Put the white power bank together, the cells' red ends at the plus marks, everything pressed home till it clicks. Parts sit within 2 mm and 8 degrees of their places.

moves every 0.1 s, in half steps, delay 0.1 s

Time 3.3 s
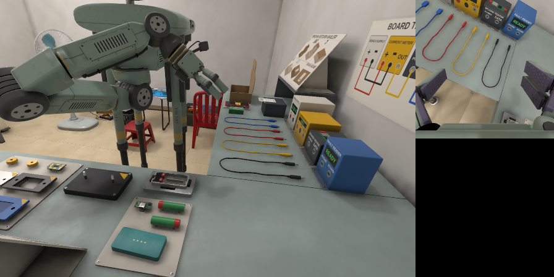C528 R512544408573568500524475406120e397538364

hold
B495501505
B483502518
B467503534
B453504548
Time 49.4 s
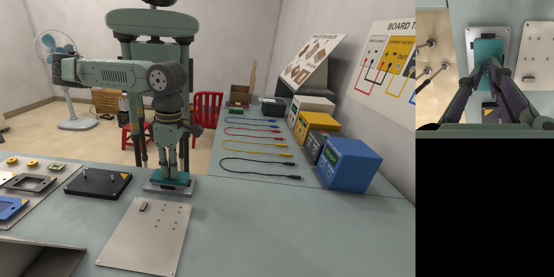C528 R482585364501600499487499401017e402532408

R487434531483542469540
R484432542472558458540
R482436552464568454540
R485442554458570457540e415486612
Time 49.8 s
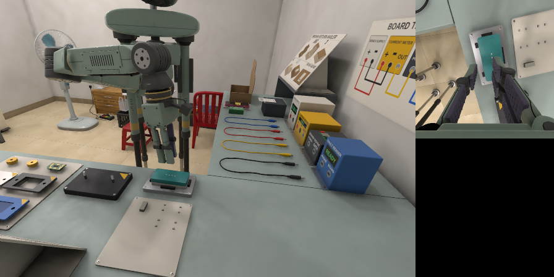C528 R480572371521596480454491412034e384529425

R487462555452566465500e438480602
R489482550450560472500e462476580
R494496538464544481500e484484539
R498500518481526491500e498492507
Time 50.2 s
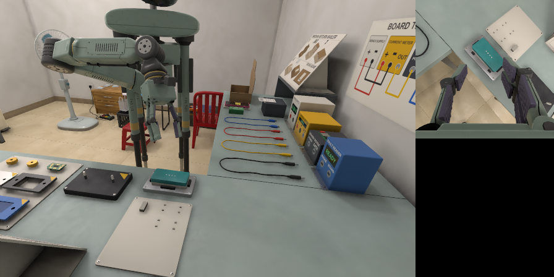C528 R477565382523576439418482446069e375525441

hold
R500502500
R500500500500500500500
hold
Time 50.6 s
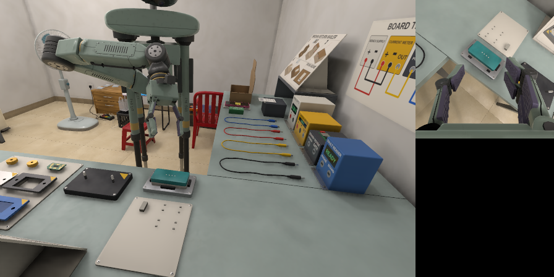C528 R477565383520572433413481454070e376524441

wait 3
R500502500
R499502499
hold
hold
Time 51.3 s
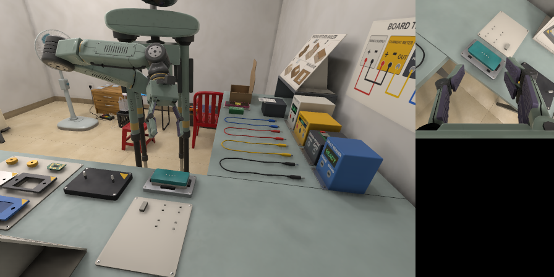C528 R477566383520572433413481454070e376525441

hold
hold
hold
hold
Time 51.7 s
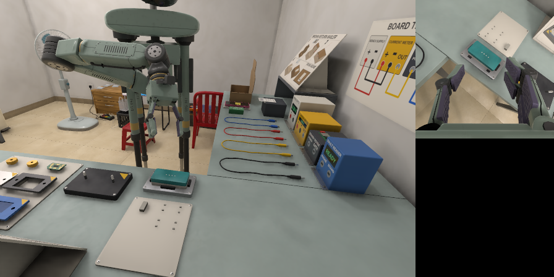C528 R477566383520572433413481454070e376525441

hold
hold
hold
hold
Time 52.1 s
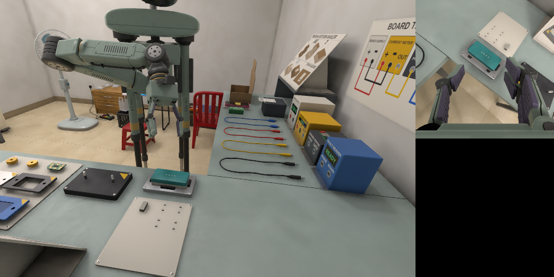C528 R477566383520572433413481454070e376525441

done
